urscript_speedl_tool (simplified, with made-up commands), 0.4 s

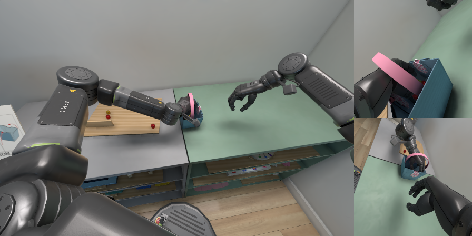R 271 367 403, 0 100 0, -94 0 35, 22, tips 15 28 125, 24 65 125, 6 65 125, -10 40 66, -21 39 60. L 64 454 482, 15 89 43, -50 44 -75, 24, tips 15 -27 125, 23 -66 125, 6 -66 125, -10 -40 66, -22 -40 59. Base. Head 22 44. Camera 508, -1 73 69, 100 2 0

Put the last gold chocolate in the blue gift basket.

right: speedl(in_tool([0.000, 0.000, 0.000, 0.00, 0.00, 0.00]), a=5)
right: rq_move(197)
right: set_thumb([0.000, 0.000, 0.000])
right: set_index([0.000, 0.000, 0.000])
right: set_middle([0.000, 0.000, 0.000])
right: set_ring([0.000, 0.000, 0.000])
right: set_little([0.000, 0.000, 0.000])
left: speedl(in_tool([-0.023, -0.010, -0.043, 0.56, -0.30, -0.32]), a=5)
left: rq_move(190)
left: set_thumb([0.000, 0.000, 0.000])
left: set_index([0.000, 0.000, 0.000])
left: set_middle([0.000, 0.000, 0.000])
left: set_ring([0.000, 0.000, 0.000])
left: set_little([0.003, 0.003, 0.002])
set_base([0.000, 0.000, 0.000])
set_head([0.00, 0.00])
